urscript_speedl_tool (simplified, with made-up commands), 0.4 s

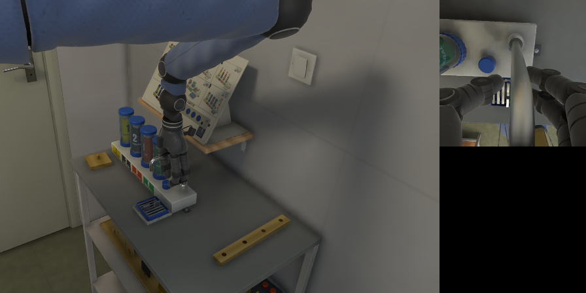R -95 693 969, 0 100 0, 61 0 -79, 23, tips 0 -24 177, 15 22 178, -15 23 178. Base. Camera 814, 4 51 86, 100 -8 0

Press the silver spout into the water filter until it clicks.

speedl(in_tool([0.017, 0.000, 0.025, 0.00, 0.00, 0.00]), a=5)
rq_move(216)
set_thumb([0.000, 0.000, 0.000])
set_index([0.000, 0.000, 0.000])
set_middle([0.000, 0.000, 0.000])
set_base([0.000, 0.000, 0.000])
